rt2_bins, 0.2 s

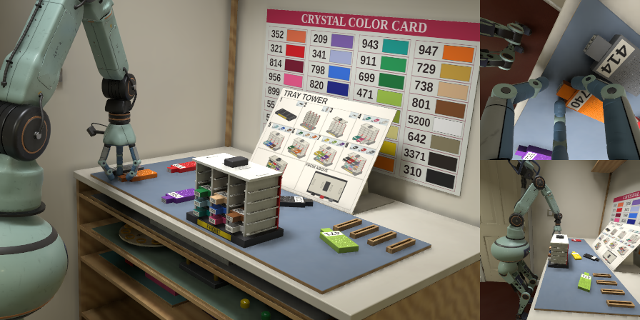R 341 197 31, 1 0 -100, 100 2 1, 37, tips 0 -27 146, 23 13 147, -23 13 147. Base. Camera -471 -1240 527, 64 73 -26, 76 -65 5

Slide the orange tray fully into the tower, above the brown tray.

0 128 129 123 128 128 130 188 128 128 128 128 128 128 128 128 128 128 128 128
